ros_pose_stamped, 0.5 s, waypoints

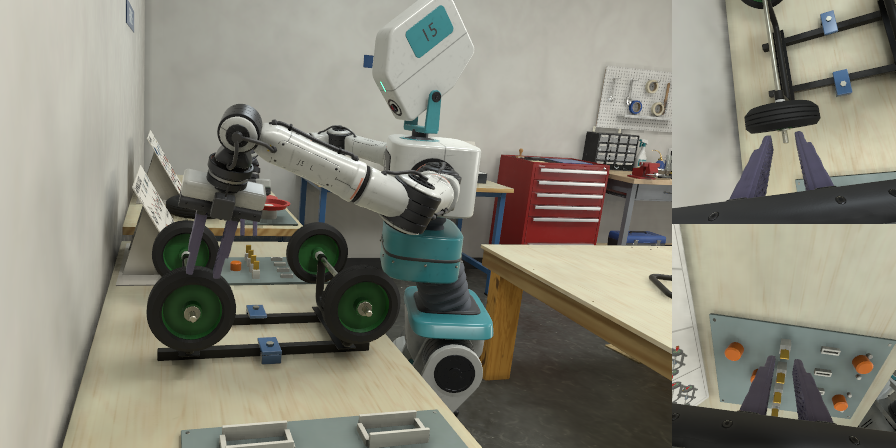R 535 -269 89, -8 30 -95, -96 -29 0, 27. L 473 548 227, 25 -25 -94, -94 -28 -17, 34. Base. Camera 244 1498 533, 1 -98 -22, -100 -3 8
right_pose: {position: {x: 0.5347, y: -0.2685, z: 0.0887}, orientation: {x: -0.794, y: 0.588, z: 0.123, w: 0.094}}
right_gripper: {position: 0.0269}
left_pose: {position: {x: 0.4731, y: 0.5476, z: 0.2268}, orientation: {x: 0.781, y: -0.599, z: 0.175, w: 0.023}}
left_gripper: {position: 0.0336}
base: {forward: 0.0000, left: 0.0000, turn_left: 0.000}

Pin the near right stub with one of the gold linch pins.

right_pose: {position: {x: 0.5342, y: -0.2702, z: 0.0759}, orientation: {x: -0.796, y: 0.585, z: 0.124, w: 0.094}}
left_pose: {position: {x: 0.4885, y: 0.4458, z: 0.2307}, orientation: {x: 0.789, y: -0.592, z: 0.155, w: 0.053}}
base: {forward: -0.0001, left: 0.0000, turn_left: 0.000}
